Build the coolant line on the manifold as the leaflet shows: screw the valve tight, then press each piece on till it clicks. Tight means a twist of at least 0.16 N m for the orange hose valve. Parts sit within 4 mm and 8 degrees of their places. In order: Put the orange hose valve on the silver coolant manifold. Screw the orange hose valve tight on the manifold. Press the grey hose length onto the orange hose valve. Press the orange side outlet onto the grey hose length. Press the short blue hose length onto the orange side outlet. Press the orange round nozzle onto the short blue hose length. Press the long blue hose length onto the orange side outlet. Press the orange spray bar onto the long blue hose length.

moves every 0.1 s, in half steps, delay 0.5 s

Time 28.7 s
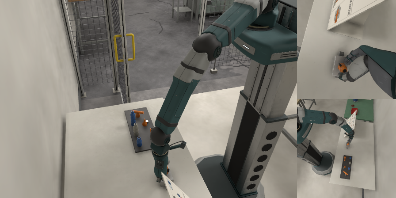C536 R511720422518580557476560424039t515520624i521574625m504573625e546590450

R502500502i500497501
Ri500497501
Ri500496500
R500500502500504500500t500505499i500498499m500498499
R498500502500524500500t500508499i500497498m500497499
R496500504500548500500
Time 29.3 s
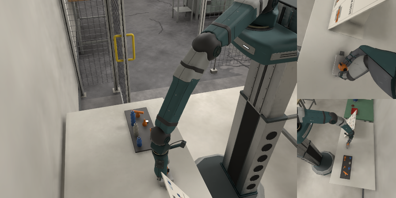C536 R511720422518580557476560424029t515523624i521567625m504567626e546590450

R491500507500578500500t501508499i500496499m500496499
R489500511500600498500t502508499m500495499
R491500513500610498500t502509498i500495499m500494498
R495500514500614500500t501510498
R497500514500612500500t501511498i499494499m500493498
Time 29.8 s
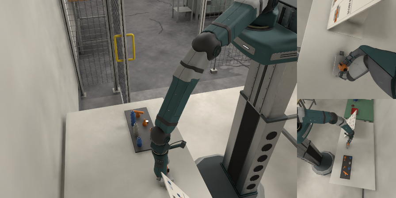C536 R511720422522580556470560426028t515523624i521565625m504567625e545590450

R501500514500610498500t501512497i499493498
R503500514500610498500m501493498
R505502514500608498500
R509502513500606498500
R511500511500604498500
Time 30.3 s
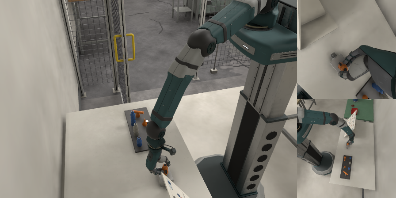C536 R510720423557580518424560476026t515525624i521565625m504567625e542588454

R511500507500602498500
R514500505500602498500
R514500503500600500500
R514500499500598500500
R512500497500596500500
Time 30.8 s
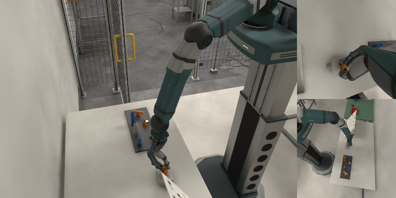C536 R510720425546580461439560551026t515524624i521565625m504567625e539582455

R512500495500594500500
R509500495500576500500
R507500495500554500500
R502500496500530500500
hold
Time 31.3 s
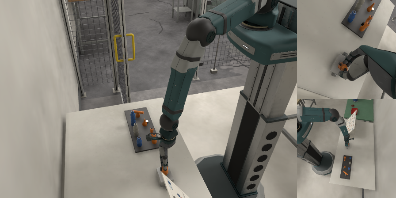C536 R511720425496580440504560580026t515525624i521565625m504567626e540578452

Rt501510498i499495499
Rt501508498i499496499m500494498
Rt501506499i500497500m500496499
R500500500t500502500i500499500m500498500
R502500502t500499500i500501500m500501500
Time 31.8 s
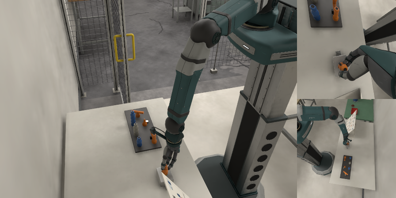C536 R512720425463580453549560563026t515525624i521565625m504567626e543578449

Rt500497500i500503500m500504500
R502500502t500495500i500505500m500506500
R504500504t500489500i500514500m500512500
R502500504500498500500t500491500i500511500
R498500504500482500500t500496500
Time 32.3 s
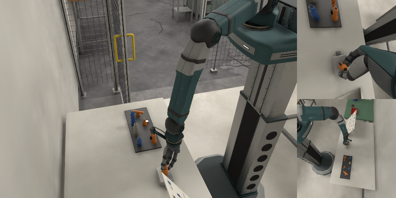C536 R512720425463580453550560563027t515524624i521565625m504567626e543578449

R494500503500460500500
R490500503500434500500
R486500503500414500500
R484500503500406500500
R486500501500402500500
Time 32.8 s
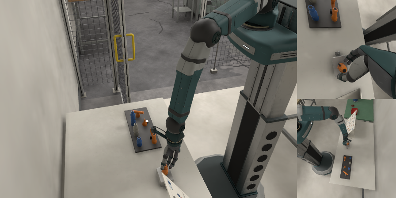C536 R513720426463580453549560563048t515514625i521577625m504578626e543577449

R486500495500400500500
R487500493500398500500
R487500491500398500500
R489500489500396500500
R491500487500394500500
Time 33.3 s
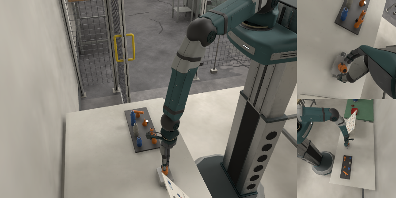C536 R511720426498580440503560580050t515514624i521579625m504580626e540578453

R493498483498392500500
R497500484498392500500
R502500482498390502500
R505500484500388500500
R507498485500388500500
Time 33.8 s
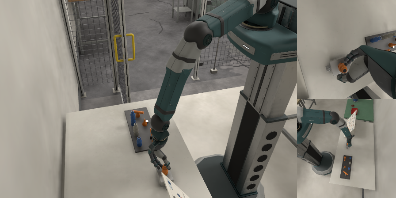C536 R509720425548580463438560550050t515514624i521579625m504580626e539583456

R511500487500386500500
R515500489500386500500
R517500493500386500500
R518500496500384500500
R518500500500386500500
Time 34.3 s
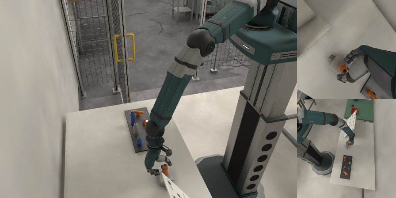C536 R509720423557580521425560473050t515514624i521579625m504580626e542589454

R516500503500388500500
R516498505500388500500
R515500509500390500500
R513500513500392500500
R511500515500392500500
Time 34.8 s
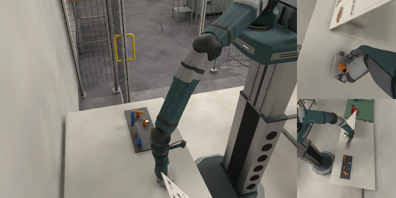C536 R512720422510580559487560421050t515514624i521579625m504580626e547590449

R507498515500394500500
R503500516500398500500
R498500518500400500500
R497500516502402500500t500507500i500495500m501494500
R497498512500420500500
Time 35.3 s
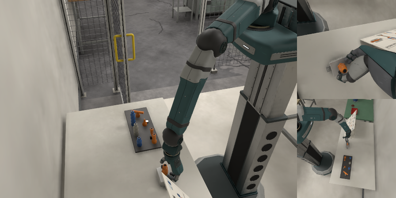C536 R513720423454580539560560447050t515514624i521579625m504580626e548584445

R497500508500444500500t500506500i500495500m500494500
R498502504500470500500t500505500i500495500m500494500
R498504502t500499500i500495500m500494500
R498506500i500495500m500494500
Ri500495500m500494500
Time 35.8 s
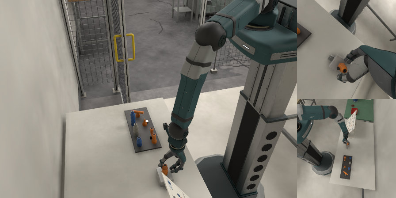C536 R513720425441580486578560518048t515515625i521578625m504579626e546579445

R498504500i500495500m500494500
R496504498500500500500i500495500m500499499
R496506498i500495500
R494506497i500495500
Rt500508499i500496499m500497500
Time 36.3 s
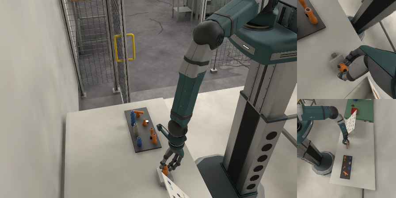C536 R513721425447580471570561538035t515519625i521569625m504568626e545579447

Rt500510499
Rm500497499
Rt501510498i499495498
R494502495500504500500t501511498
R497502494500520500500t501512498i499494498m500496499
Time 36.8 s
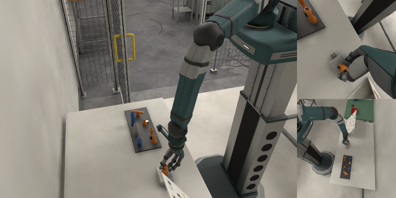C536 R513722426447580471570560538033t515517625i521564626m504566625e545580447

R499504492498542502500
R499504488498568502500t501513498i500492498
R497504486498590502500
R495504484498602502500t501515497i500490497m501494498
R493504485498604502500
R489504487498606502500t501517497i499489497
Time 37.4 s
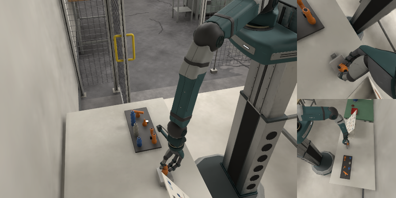C536 R513722425446581475573559534031t515520624i521565625m504566625e546580447

R487504489498608502500t502518496m500493498
R485504491498610502500t502519496i499488496
R482504494500610502500t502520496i499487496m500492498
R482504498500612500500t502521495i499486496
R482504500500614500500
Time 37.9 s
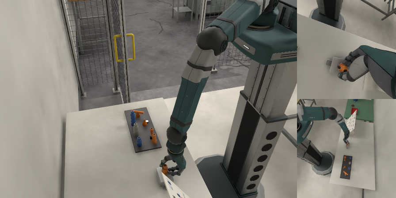C536 R514722424444580521575560473031t515520624i522565625m504567625e548584445

R484504505500614500500t502523494i499484495m500491497
R485504509500616500500
R485504513500616500500t502525493i499483494m500490497
R489504515500616498500
R490504517502616498500t502526493i499482494
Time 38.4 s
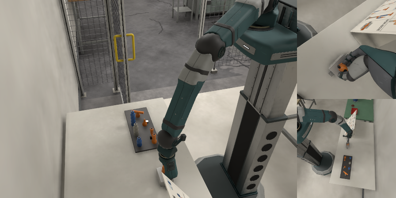C536 R512722422487580559518560422030t515521624i521565626m504567625e548590448

R494504518502614496500t501527492i499481493m501490496
R498504518502614496500t501528491
R502504518502612496500t501530491i499480493m501489496
R507504517502610496500
R509504517502610496500t503532490i499480492
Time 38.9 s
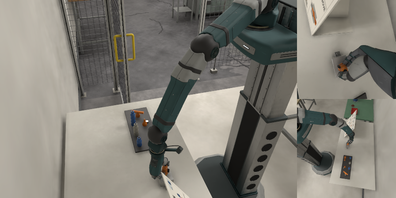C536 R510722422543581540441559445029t516521624i521565626m504566625e544592453

R513504517502610496500
R517506516503608494500
R519506512503604494500
R519506510503600494500
R517506508503582494500
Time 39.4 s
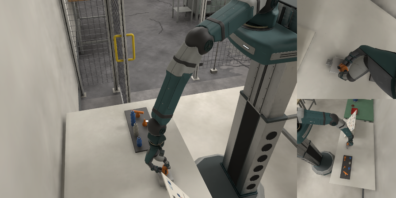C536 R509722424557581483422559521029t513521624i522564625m505567625e540586456

R518506506503560494500
R514506503502534496500i497489495m499484495
R512506501502514496500
hold
Rt520529492m499482495
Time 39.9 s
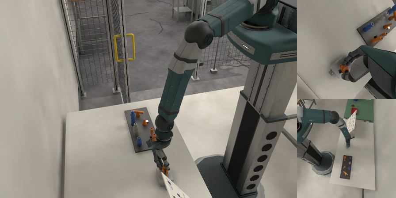C536 R509722425519579442471561574024t503524623i523556623m505570626e539581455

hold
hold
hold
Rt522529491
hold
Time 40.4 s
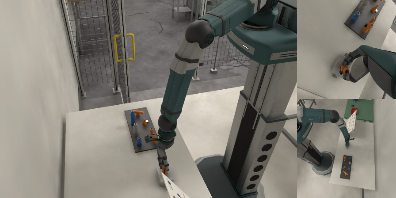C536 R509722425504579439493561579024t500525622i522556623m506571626e540580454

hold
R512504501502496496500t512515498i499494498m499490498
R510500503502488496500t499500500i500499500m500499500
R510498503502486498500t500498500i500502500m500502500
R508496505502484498500t499496500i500504500m500505500
R508496505502484498500t504490500i501516501m500511499
R502492502500482498500t509484501i499528501m499515499
R496482498500478500500t511488502i498526501m499509500
R496470496500472500500t509493502i498513501
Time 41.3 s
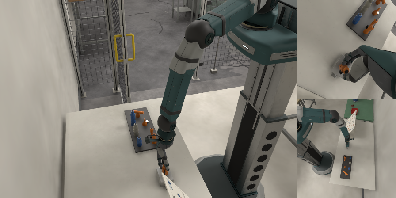C536 R510721425508580440488561579025t500523622i523557623m506572626e540580454

R499466494500468500500t506498501m499500500
R499466492500468500500t504500500
R499480494500480500500i499499500
hold
Rt501500500
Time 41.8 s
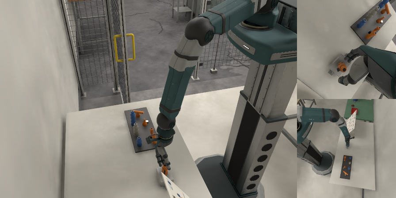C536 R510718426519580443475560576062t509508624i522586625m505586626e539578454

hold
hold
Rt500498501i499503501m500495498
Rt500492501i498510501m500478490
Rt500485500i496515499m501465472
Rt500483498i495515497m502467458
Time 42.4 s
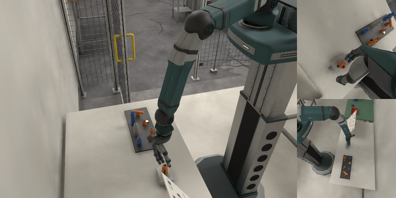C536 R511713425529580447461560570063t515508624i521586626m504586625e538572454

Rm501480466
Rm501493482
Rm501498493
Ri500501500m500500494
hold
R500498504t500510501i500490502
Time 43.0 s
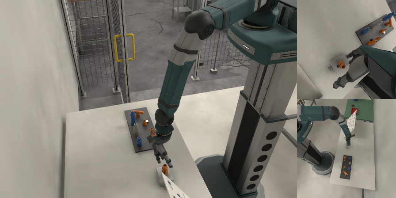C536 R511713425529580447462560570068t515491624i516603624m505547589e538572454

R497498516498500504500t500517501i500488502m500500499
R493500532493500509500i500486501
R487500555490502517500t500513500i500489500
R481500575488502523500t500514500i500489500
R480502589487502529500t500515500i500489500
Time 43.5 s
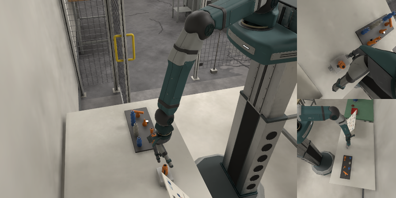C536 R511713425529580447462560570071t515488623i515606624m506544575e538572454

R478502592489504531500t500512500i500489500
R477502594491506533500t500503500i500489500
R477502594493506534500t501505499i501493499m500500499
R479504595497506534500t500501500i500496500m501500500
R480504593499506534500t500502500
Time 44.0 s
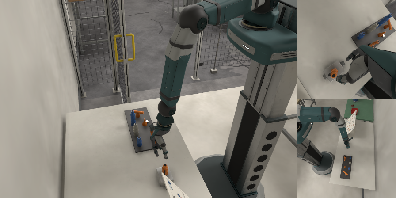C536 R507713438517579441454559566037t515512624i515584626m506544574e534570460

R478502590501506536500t501509499i501489498m500500499
R480502591503508534500t500501500i500499500m500500501
R480504591505508535500
R480504589507508535500i499505501m500500501
R480502589509510533500
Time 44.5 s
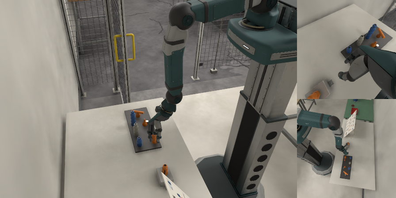C536 R500713462491576436440548564022t515521624i516572625m506544574e527572477

R480502585511510531500
R481504579513508529500
R484504569512508525500
R487502553508506519500
R493500537507506513500
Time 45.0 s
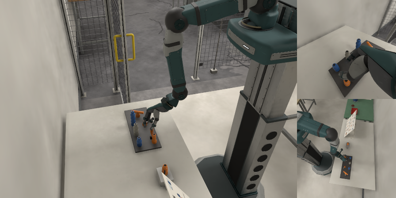C536 R494714485464572440433524570019t515523624i515571625m507544575e525582495

R496500520503502508500
R497500508502502504500
hold
hold
hold
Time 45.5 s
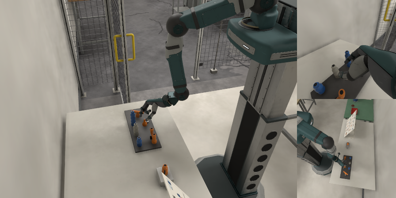C536 R488714502445567450435503576020t515522624i515571625m506544575e527592508

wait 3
R493506491500498500500
R484514482500496500500
R476518476500494500500
R470518473500492500500
R472518473500492498500
R474518476500494498500t500504500i500495500
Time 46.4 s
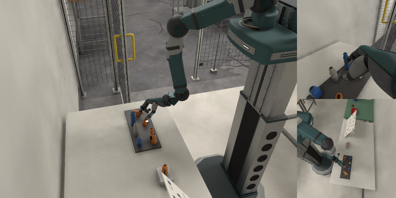C536 R488714504443566451435500576020t515522624i515571625m506544575e528594510

R478514480500496500500
R483510484500496500500t500504500i500495500
R491506491t500504500i500495500
Ri500495500
Rt500503500i500495500
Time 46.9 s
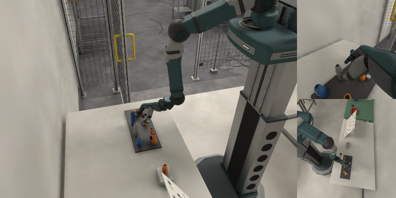C536 R482718497446566448431500573020t515522624i515571625m506544575e529598505

Rt500503500i501494500
R500500500t500504500i501494500
Rt500499500i500498499
Rt500504499i500494498m500500499
Rt500510497i501490496m500500497
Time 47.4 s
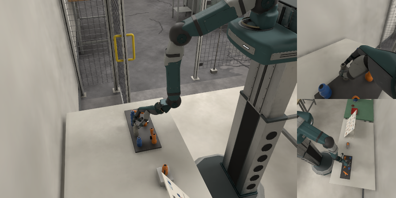C536 R478721494447566447429500571010t515528624i515564626m506544574e530600503

Rt501514496i502488496
Rm500500497
R500498500i502488496m500500497
R500480500m500500497
R502458496m500500497
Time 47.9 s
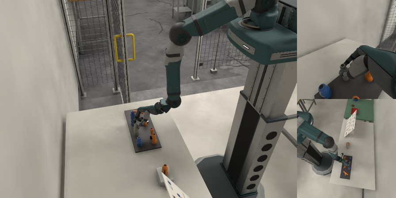C536 R478721494447566447429500571007t515529624i516559625m506544574e530600503

R510442477500494500500t502510498i502490497m500500497
R520436454500490500500t501509498i501492497m500500497
R530438432500484500500t501510498i501490497m500500497
R538446417500480502500t501512496i501489496m500500497
R540458407500478502500i502488496m500500497
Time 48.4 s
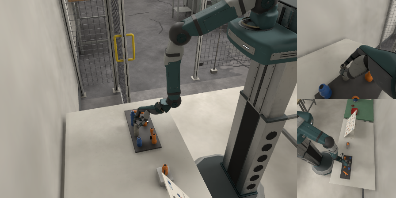C536 R478719494447567447429500571005t515531624i516558625m507544570e529599503

R543466401500476500500m500501498
R545474400500474500500
R548480396498474500500
R546482396498474500500
R548486396500474500500
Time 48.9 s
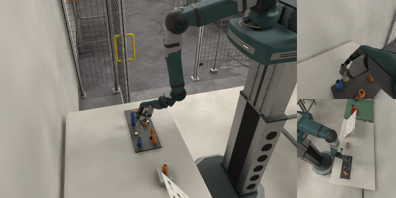C536 R485704481453567442422500563005t516531624i516558625m507544565e525583495

R547488398500472500500
R547490398500474500500
R543494403498476500500
R540498413498478500500
R530508436500484500500t501510498i502490497
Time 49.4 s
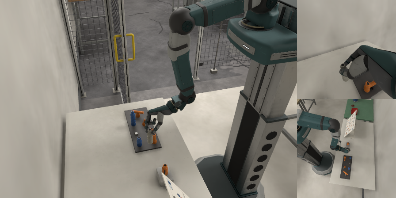C536 R497697456467567433410500544005t516531624i516558625m507545563e528577476

R520514460500490500500t501508498i502491497
R510512481t500505499i500495498
R505506492500498500500t500505499m500500501
hold
Ri501495499
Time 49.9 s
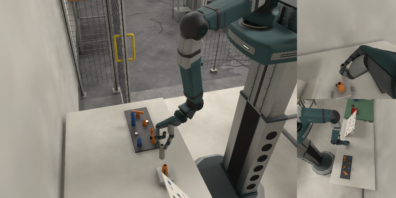C536 R509695431483566427403500523005t516531624i516558625m507545563e536575458

hold
hold
hold
Rm500499501
hold
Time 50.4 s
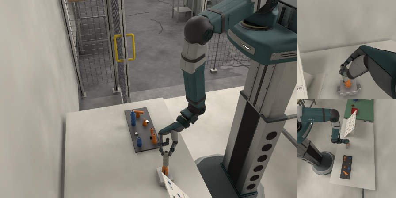C536 R512697425487567427402500518006t516530624i516559625m507545564e538577455

hold
R498500502
R498504504
R496508504500502500500
R496508504
R498510502
R500510500
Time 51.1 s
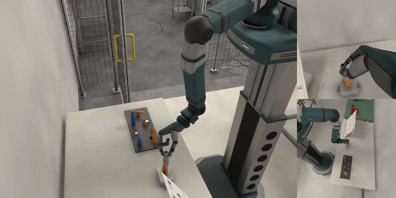C536 R512697425487567427402500518006t516531624i516559626m507544565e538577455

R502510500
R502510500
R502512500
R500512500
R500512500
